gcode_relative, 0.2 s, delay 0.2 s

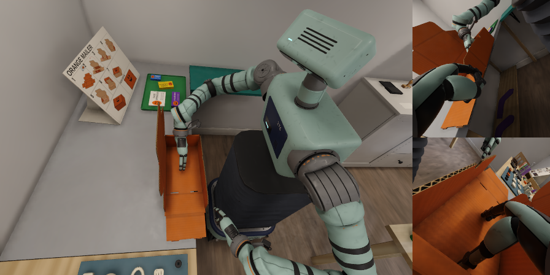R 425 -28 772, 1 3 -100, -1 100 3, 81, tips 12 -12 103, 18 88 105, 4 90 104. L 290 247 777, 17 -30 -94, -48 81 -34, 0, tips 27 -66 79, 24 -92 102, 5 -33 53. Base. Camera 454 410 1486, -16 -61 -78, -99 7 14

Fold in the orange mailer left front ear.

T1 G91 G1 X0.3 Y0.0 Z-0.3 A0.0 B0.0 C0.0 S72.4
T2 G91 G1 X29.8 Y-8.6 Z-3.1 A0.6 B0.5 C-4.3 S0.0
